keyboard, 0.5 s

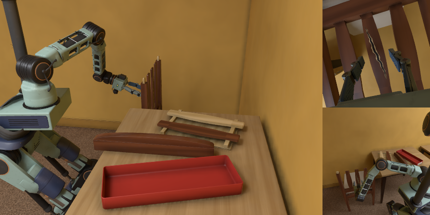R -113 663 1592, 92 35 -16, 17 0 99, 75. Base. Camera 1376, -1 43 90, 100 2 0

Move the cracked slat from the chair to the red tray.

> d37 f13 s8 x43
